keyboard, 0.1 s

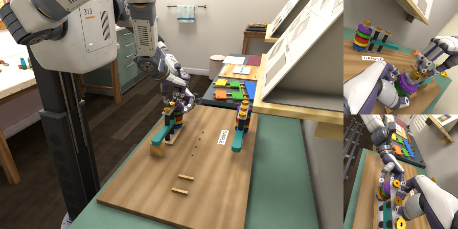R -2 405 873, 0 100 2, 77 -1 64, 18, tips 14 28 124, 23 62 125, 7 61 125, -10 42 57, -22 41 52. L 19 464 924, -54 34 -77, -82 0 57, 32, tips 15 -14 124, 16 -77 126, 6 -45 63, -10 -43 56, -22 -42 51. Base. Camera 567, 0 46 89, 100 1 0

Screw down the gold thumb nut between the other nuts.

R> e12 x15 L> x15
